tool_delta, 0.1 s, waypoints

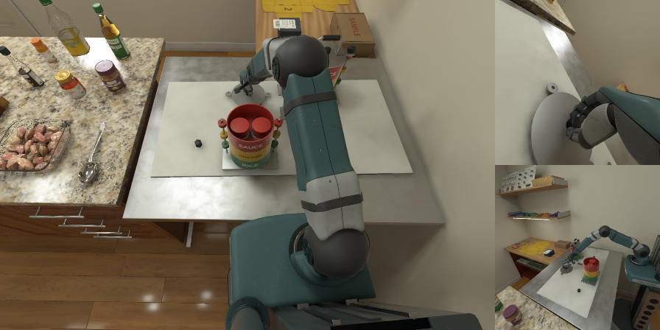R 4 728 739, 11 99 5, -37 0 93, 16, tips 15 34 123, 24 65 125, 6 65 124. Base. Head -4 62. Camera 764, 0 88 47, 100 0 0

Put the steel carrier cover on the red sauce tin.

R500500498502512517484t505538480i496477491m499479491 B500500500 E504496
